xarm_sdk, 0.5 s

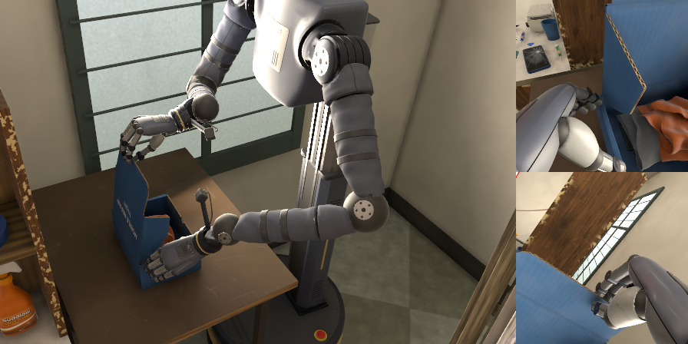R 509 47 311, 62 3 -78, 78 5 62, 0, tips 15 38 124, 22 52 124, 4 52 125, -13 53 123, -28 52 110. L 469 197 96, 4 -56 -83, -99 -11 3, 89, tips 16 5 124, 19 -99 125, 4 -99 125, -12 -98 121, -28 -99 105. Base. Camera 712 1092 1086, -37 -70 -61, -90 42 7
right.set_servo_cartesian([508.7, 46.7, 311.3, 141.6, 0.3, 93.5])
right.set_gripper_position(0)
right.move_thumb(15.0, 38.3, 123.8)
right.move_index(21.5, 51.7, 124.3)
right.move_middle(3.7, 51.7, 125.3)
right.move_ring(-12.7, 52.9, 122.5)
right.move_little(-28.1, 52.0, 109.6)
left.set_servo_cartesian([469.5, 197.0, 96.1, 178.0, -34.1, -82.5])
left.set_gripper_position(785)
left.move_thumb(15.7, 4.8, 124.5)
left.move_index(19.4, -99.2, 125.2)
left.move_middle(3.9, -98.6, 125.4)
left.move_ring(-12.1, -98.4, 121.1)
left.move_little(-27.8, -98.8, 105.3)
base.move(0.0, 0.0, 0.0)

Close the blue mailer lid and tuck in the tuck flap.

right.set_servo_cartesian([483.3, 45.5, 289.5, 120.4, -0.2, 93.1])
right.move_thumb(17.1, 57.7, 116.2)
right.move_index(20.2, 44.7, 121.4)
right.move_middle(4.7, 45.9, 122.5)
right.move_ring(-11.7, 46.9, 119.5)
right.move_little(-27.1, 49.0, 108.6)
left.set_servo_cartesian([469.3, 196.9, 92.1, 177.5, -34.0, -82.1])
left.set_gripper_position(756)
left.move_thumb(14.7, 2.3, 124.9)
left.move_index(20.7, -97.0, 125.9)
left.move_middle(3.8, -98.9, 125.3)
left.move_ring(-12.1, -98.6, 121.1)
left.move_little(-27.6, -98.8, 106.0)
